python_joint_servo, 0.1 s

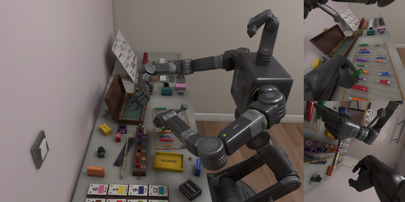R joints 67 24 -58 76 108 -52 -120, 594 32 237, 68 56 -47, -63 77 0, 11, tips 15 28 124, 15 65 125, 7 43 74, -10 40 66, -21 40 59. L joints 73 37 -90 102 89 -38 8, 415 -1 87, -26 -26 -93, -56 82 -7, 2, tips 15 -35 124, 16 -60 125, 7 -45 63, -10 -42 56, -22 -41 51. Torso joints 313. Base. Camera 493 1087 980, 0 -83 -56, -100 -2 2
right.servo_j([1.175, 0.416, -1.004, 1.334, 1.881, -0.905, -2.102])
right.gripper.move(0.011)
right.move_thumb(0.015, 0.028, 0.124)
right.move_index(0.015, 0.065, 0.125)
right.move_middle(0.007, 0.043, 0.074)
right.move_ring(-0.010, 0.040, 0.066)
right.move_little(-0.021, 0.040, 0.059)
left.servo_j([1.266, 0.653, -1.569, 1.774, 1.546, -0.671, 0.137])
left.gripper.move(0.002)
left.move_thumb(0.015, -0.035, 0.124)
left.move_index(0.016, -0.060, 0.125)
left.move_middle(0.007, -0.045, 0.063)
left.move_ring(-0.010, -0.042, 0.056)
left.move_little(-0.022, -0.041, 0.051)
torso.move(0.313)
base.move(0.000, 0.000, 0.000)

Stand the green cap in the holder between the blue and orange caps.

right.servo_j([1.150, 0.514, -1.027, 1.516, 1.898, -0.971, -2.025])
right.gripper.move(0.012)
right.move_thumb(0.015, 0.029, 0.124)
right.move_middle(0.007, 0.044, 0.074)
left.servo_j([1.217, 0.722, -1.489, 1.641, 1.767, -0.671, 0.113])
left.gripper.move(0.000)
left.move_thumb(0.017, -0.050, 0.118)
left.move_index(0.018, -0.044, 0.119)
left.move_middle(0.007, -0.045, 0.062)
left.move_ring(-0.011, -0.043, 0.055)
left.move_little(-0.021, -0.041, 0.052)
torso.move(0.312)
